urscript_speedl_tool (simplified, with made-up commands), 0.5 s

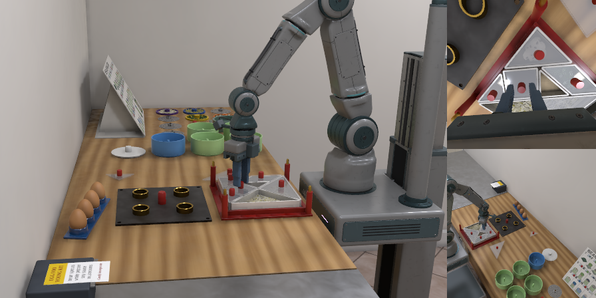R 59 544 1462, 0 100 0, 59 0 81, 28. Base. Camera 609, 1 30 96, 100 -2 0

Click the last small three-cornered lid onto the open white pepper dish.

speedl(in_tool([0.121, -0.022, -0.039, 0.00, 0.00, 0.01]), a=5)
rq_move(190)
set_base([0.000, 0.000, 0.000])
